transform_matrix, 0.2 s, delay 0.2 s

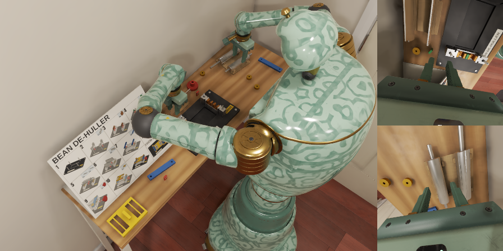R 457 -358 63, -1 -1 -100, 99 -16 0, 47. L 463 92 108, 0 0 -100, -100 0 0, 29. Base. Camera -138 708 1286, 36 -42 -83, -76 -65 0
right matrix: 0.157 0.988 -0.005 0.457 0.988 -0.157 -0.009 -0.358 -0.010 -0.004 -1.000 0.063; gripper: 0.047
left matrix: 0.004 -1.000 -0.003 0.463 -1.000 -0.004 -0.003 0.092 0.003 0.003 -1.000 0.108; gripper: 0.029
base: 0.000 0.000 0.000

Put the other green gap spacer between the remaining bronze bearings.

left matrix: 0.616 -0.788 -0.005 0.490 -0.788 -0.616 -0.005 0.098 0.001 0.007 -1.000 0.079
